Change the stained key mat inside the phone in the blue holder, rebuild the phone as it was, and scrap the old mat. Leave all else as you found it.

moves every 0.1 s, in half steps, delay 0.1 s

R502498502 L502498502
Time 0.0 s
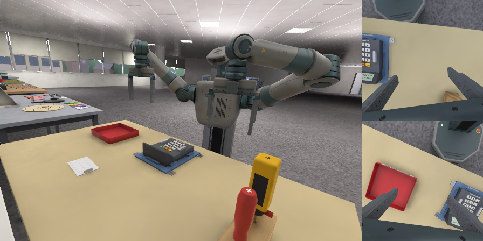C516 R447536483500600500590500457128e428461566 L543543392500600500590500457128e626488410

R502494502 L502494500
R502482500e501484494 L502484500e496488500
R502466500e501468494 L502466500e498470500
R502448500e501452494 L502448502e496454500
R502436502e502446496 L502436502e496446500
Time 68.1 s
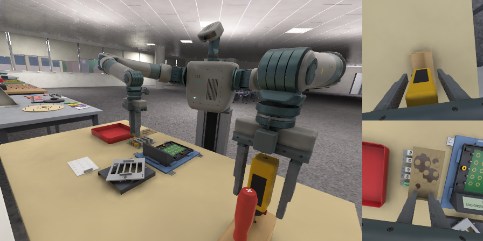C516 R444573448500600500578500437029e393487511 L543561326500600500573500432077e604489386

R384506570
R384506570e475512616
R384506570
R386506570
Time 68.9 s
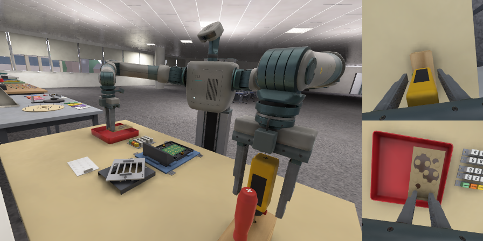C516 R405576472500600500578499437029e385493552 L542560326500600500573500432077e604489386

R461500526e501500524
hold
hold
hold
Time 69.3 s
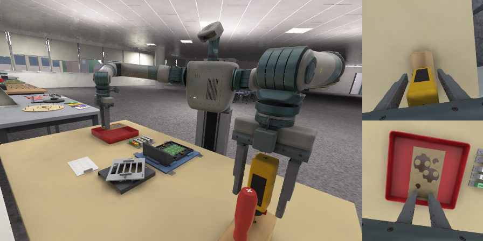C516 R398576476500600500578500437029e385494559 L542560326500600500573500432077e603489386

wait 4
R504496500
hold
hold
hold
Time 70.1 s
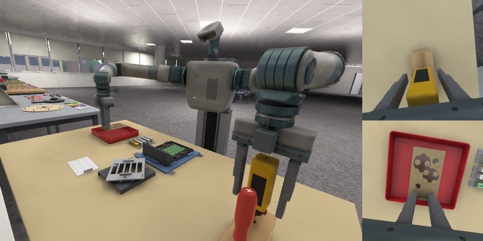C516 R398576476500600500577500437029e385494559 L542560326500600500573500432077e603489386

R502514500
R502532500
R502550500
R502556500
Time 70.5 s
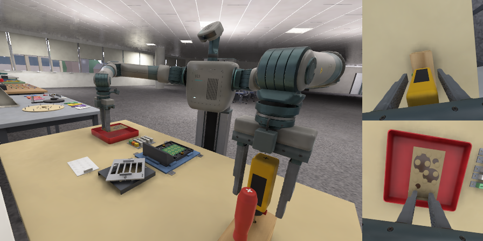C516 R398579476500600500577500437029e385495559 L543560326500600500573500432077e603489386

R502550502
R502538500
R502520500
hold
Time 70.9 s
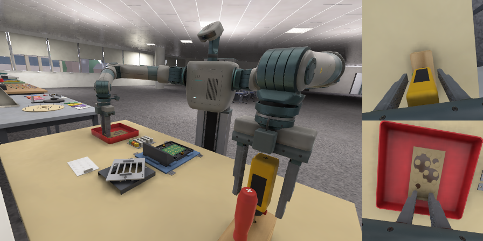C516 R398587475500600500577500437029e385498557 L542560326500600500573500432077e603489386

hold
hold
R502500502500500500517
hold
hold
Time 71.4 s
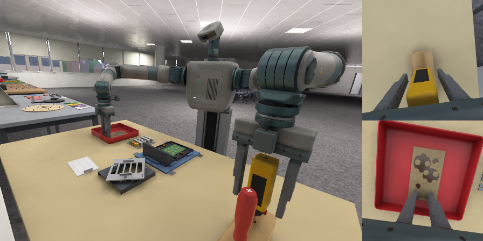C516 R398588475500600500578500437037e385498557 L543560326500600500573500432077e603489386

hold
R502484502
R502462502
R502434498500502500500e502474502
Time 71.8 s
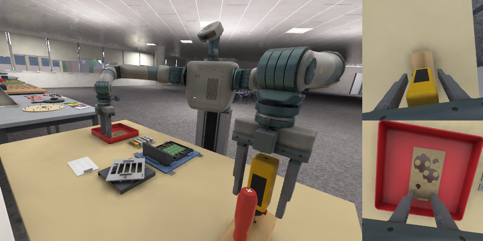C516 R398587476500600500578500437046e385498557 L542560326500600500573500432077e603489386

R505414492500506500500
R510416467500522500500
R518438428500542500500
R526470392500560500500
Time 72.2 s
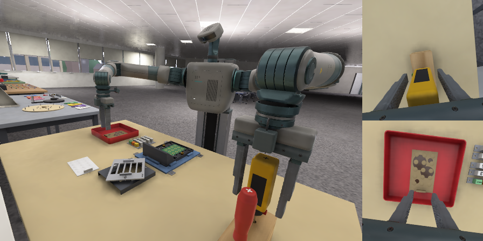C516 R399574473500600500573500432046e385494557 L542560326500600500573500432077e603490386

R530492371500570500500
R533500365500574500500
R533504367500574500500
R532504369498574500500
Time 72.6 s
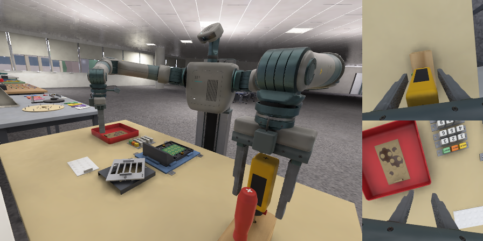C516 R403573451500600501540500408046e386490537 L542561326500600500573500432077e603490386

R532506369498574502500e537494359
R533506367498572502500
R531506367498572502500
R531508367498572502500
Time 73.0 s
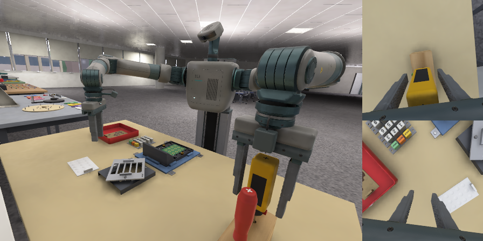C516 R409574429500600501498501400046e392489513 L543560326500600500573500432077e604489386

R531506367498574502500
R530510369498574502500
R530512371498572502500
R526520390498564502500
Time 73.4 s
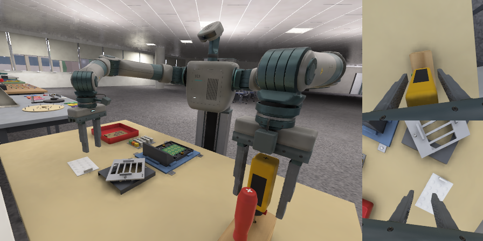C516 R414575406500600501456501410046e402491491 L543561326500600500573500432077e604489386

R519528420496548502500
R509528455496532502500
R502520480
hold
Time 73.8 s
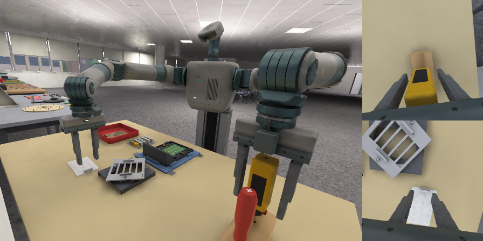C516 R417580392500600501433500426046e413496477 L543561326500600500573500432077e604488386

hold
hold
R500498504
hold
R498506504
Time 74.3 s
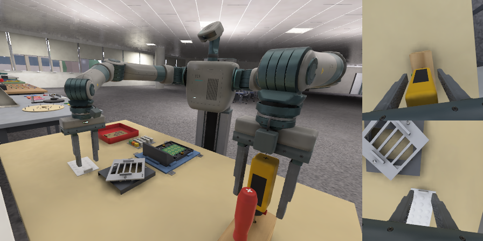C516 R417581391500600500432500427046e414496476 L543561326500600500573500432077e604488386

R493522505
R491538505
R494544503
R496534502
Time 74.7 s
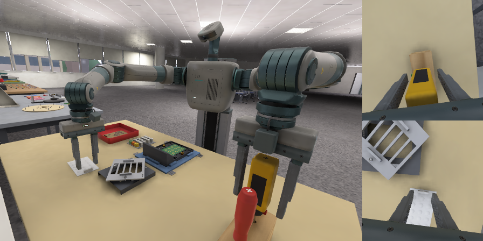C516 R416585392500600500432500427046e414498476 L543561326500600500573500432077e604488386

R500520502500500500500
hold
hold
hold
R500498502500500500460
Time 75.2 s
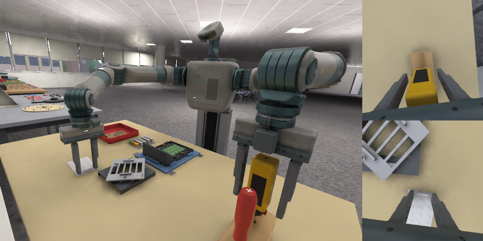C516 R416589392500600500432500427046e414501475 L543561326500600500573500432077e604488386

R500498502500500500460
R502498504500500500462
R502498504
hold
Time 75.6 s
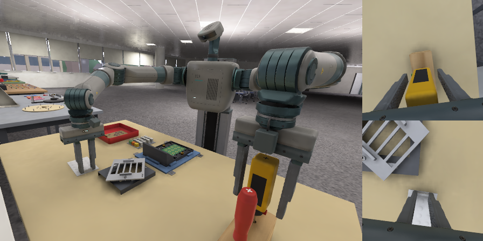C516 R416589392500600500432500427029e415501475 L543561326500600500573500432077e604488386

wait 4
R498498504
hold
hold
hold
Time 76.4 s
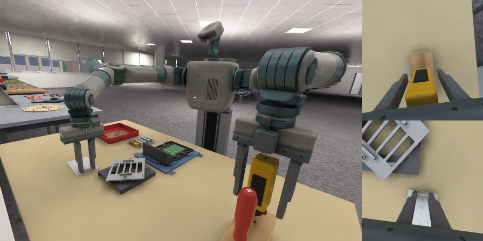C516 R415589392500600500432500427029e414501476 L543561326500600500573500432077e604488386

hold
R502476502500506500500
R506450505500514500500
R517418510500530500500e497450508
R534402520500546500500e495434510
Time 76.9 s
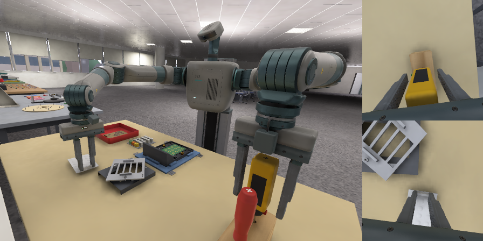C516 R416584392500600500428500430029e414500476 L543561326500600500573500432077e604488386

R561406533500556500500
R584422543500562498500
R603450553500562498500
R611470556500562498500
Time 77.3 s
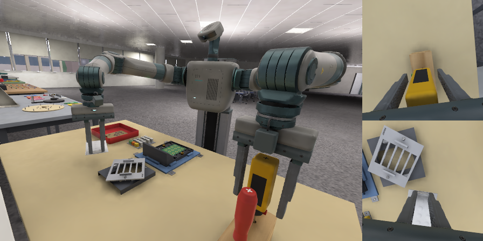C516 R426570397499600499410499457029e411488480 L543560326500600500573500432077e604489386

R618488559502562498500
R618496559502562498500
R618498561502562498500
R618500561500562498500e517474488
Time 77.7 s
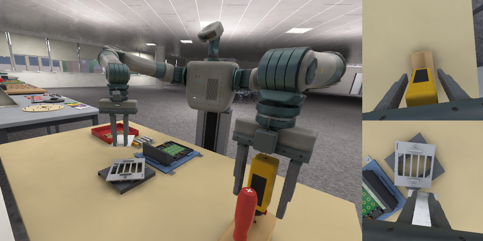C516 R446567406499600499400499492029e411481482 L543561326500600500573500432077e604489386

R620500561500562498500e524472481
R620500559500562498500
R618506559502562498500
R615514557502562498500
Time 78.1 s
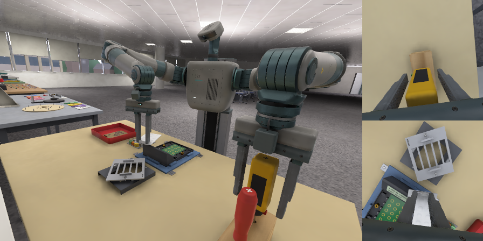C516 R466567416500600499404500528029e414475481 L543560326500600500573500432077e604488386

R603536553502560498500
R586554544500556498500
R553564530500540500500
R527560515e517530476
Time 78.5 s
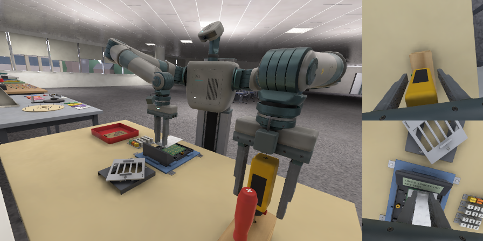C516 R483574424500600500419500559029e420474474 L543561326500600500573500432077e604488386

R507540507
hold
hold
hold
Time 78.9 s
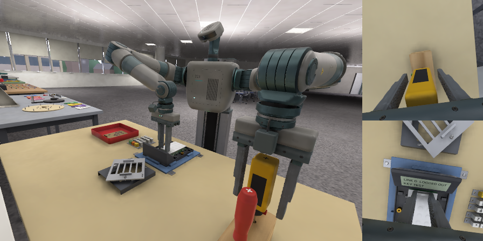C516 R485581425500600500423500564029e422478471 L543561326500600500573500432077e604489386

hold
hold
R498502500496500502500
R496506498494498503500
R496510500
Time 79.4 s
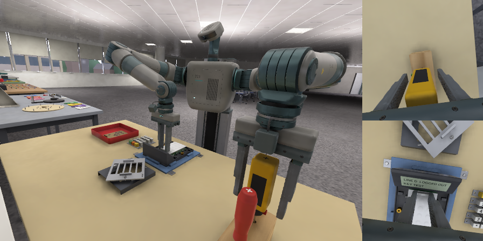C516 R484581425499600499423500563029e422478471 L543561326500600500573500432077e604489386

R498510502496498504500
R500508504
R503506506
R503504506502500498500
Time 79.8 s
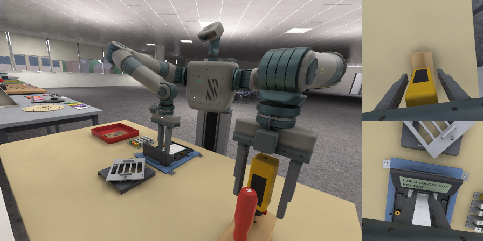C516 R484583425497600497422500563029e423478471 L543561326500600500573500432077e604489386

R501506506504500496500
R500508504505500494500
R500508502504500496500
R500506502
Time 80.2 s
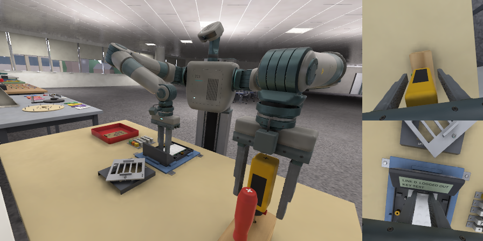C516 R484584425499600499422500563029e422480471 L543561326500600500573500432077e604489386

hold
hold
hold
R500502504500500500517
hold
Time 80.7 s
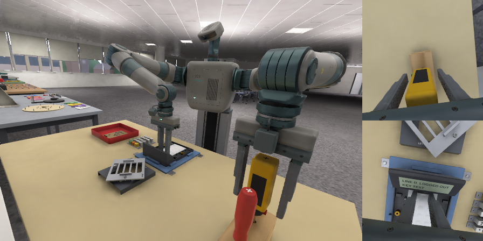C516 R484584425500600500422500563029e422481470 L543561326500600500573500432077e604489386

hold
hold
R500496502
R500476502
R498454504500496500500
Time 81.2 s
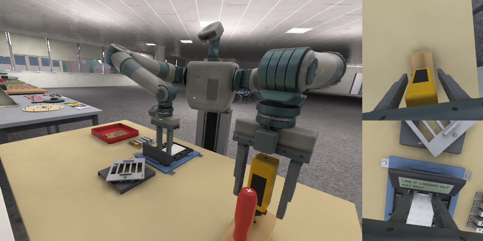C516 R485585425500600500422500563046e422481470 L543561326500600500573500432077e604489386

R493440511500476500500
R489440523500454500509
R482458538500430500500e472482531
R478474550500416500509e466488537
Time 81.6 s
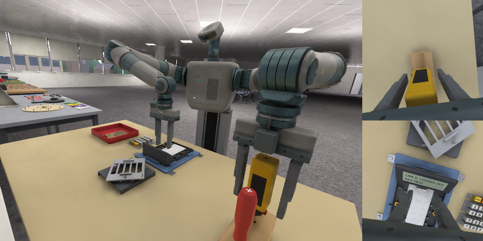C516 R483576427500600500413500549055e421476473 L543561326500600500573500432077e604489386

R474490555500408500500e464496538
R474496557502404500505
R472498557502404500500
R470500557502404500505
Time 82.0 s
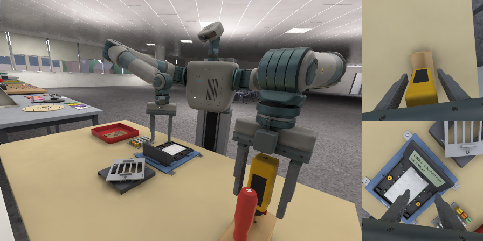C516 R479574436500600500400500497065e415474480 L543561326500600500573500432077e604489386

R468502557500406500500
R464504552500406500504e461510546
R459502548500406500500e463508548
R453502543502404500508e462504552
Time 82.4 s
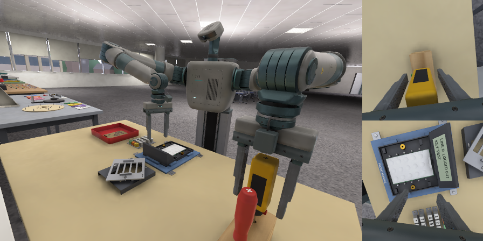C516 R474574445500600499417500445074e408476488 L543560326500600500573500432077e604489386

R450502537502404500500e464508552
R446502530502404500500e464514552
R443502524500406500500e466510555
R442502518500406500500
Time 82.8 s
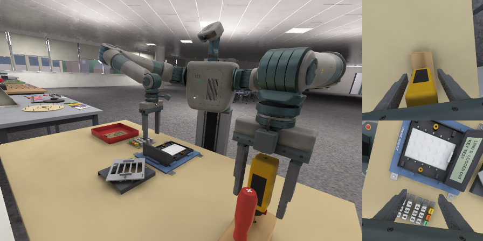C516 R465575451500600500459500409082e402477497 L543560326500600500573500432077e604489386

R440504514500406500500
R439502507500404500500
R439504505500404502500e477512544
R439506505500404502500e482510538
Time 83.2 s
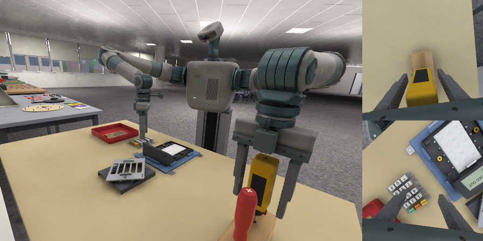C516 R455575452501600500514500401082e396479506 L543561326500600500573500432077e604489386

R441510506500404502500e482508538
R443514506500408500500
R457522505500426500500
R474526503500446500500
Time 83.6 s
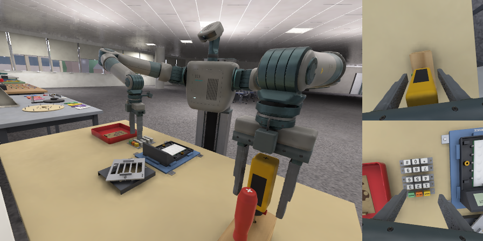C516 R445577453501600500564500423082e393481514 L543560326500600500573500432077e604489386

R490520501500470502500
hold
hold
hold
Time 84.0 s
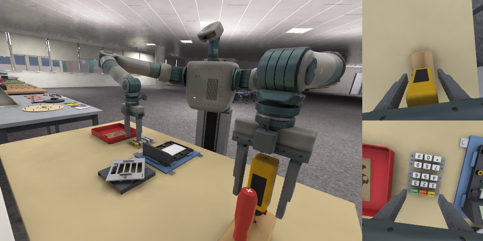C516 R442581453500600500577500436082e392484515 L543561326500600500573500432077e604489386

hold
R500516502
R502532502500498500500
R502544504
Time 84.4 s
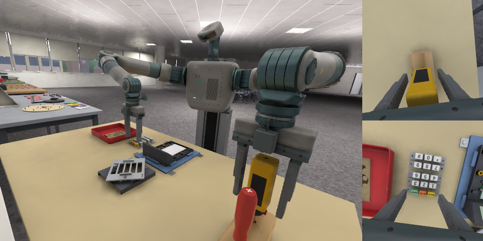C516 R442582453500600500577500436082e392484515 L543560326500600500573500432077e604489386

R502540502
R500526502
hold
hold
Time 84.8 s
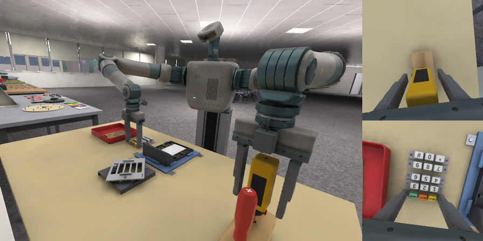C516 R442588453500600500578500437082e392488514 L543561326500600500573500432077e604489386

hold
R502500502500500500460
R502500502500500500460
R502500502500500500460
R500498502500500500490
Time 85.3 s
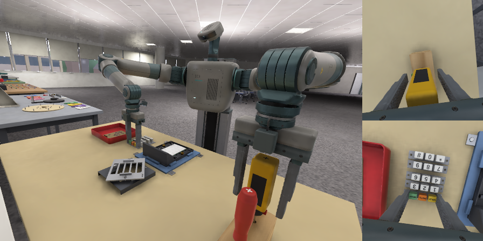C516 R442589453500600500578500437067e392488513 L543560326500600500573500432077e604489386

R500498502500500500490
R500498502500500500490
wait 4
R502478500
R504454498e504468500
R517424492
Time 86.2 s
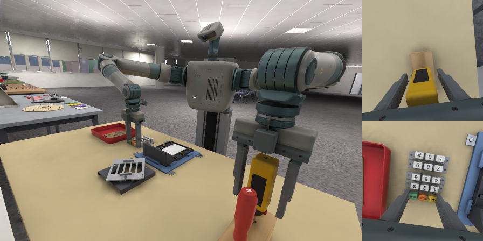C516 R442587453500600500578500437067e392488514 L543561326500600500573500432077e604489386

R538410482
R570420465
R594442448
R611470438e563478384
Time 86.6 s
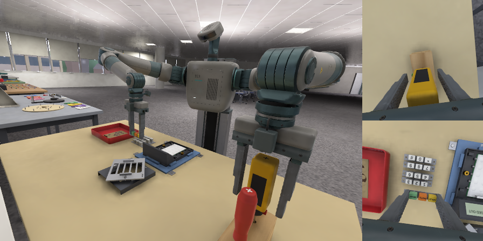C516 R450574450500600500578500437067e394480511 L543560326500600500573500432077e604489386

R620484433e571482379
R622494433e579490380
R622500435e583498386
R618510436
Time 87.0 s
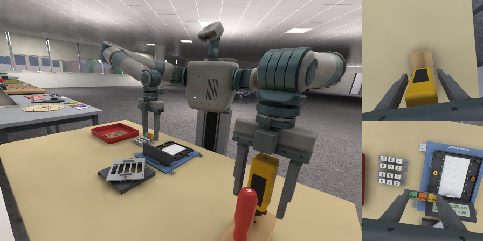C516 R469571438500600501578501437067e406476491 L543561326500600500573500432077e604489386

R609520439
R577538460
R540546480
R512538497
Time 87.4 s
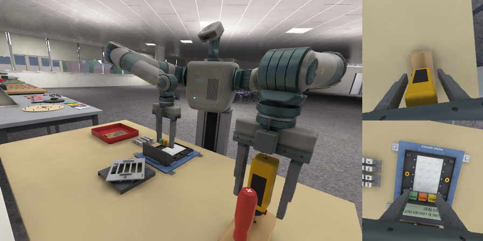C516 R486575428500600501578501437067e420478474 L543561326500600500573500432077e604489386

R500520502
R498506504498502500500
hold
R500498502
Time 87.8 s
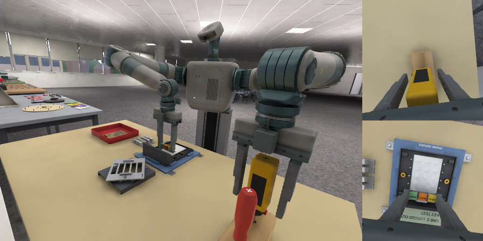C516 R487579428500600500577500436067e421482472 L543560326500600500573500432077e604489386

hold
R500500502
R500502502
R500508502
R500514502
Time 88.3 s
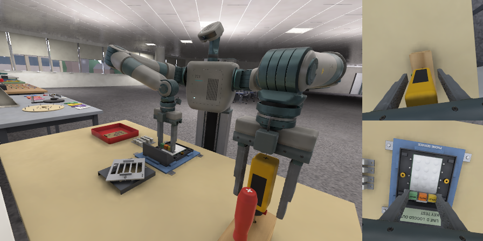C516 R487580428500600500577500436067e421482472 L543561326500600500573500432077e604489386

R500518504
R500516504
R500510504
hold
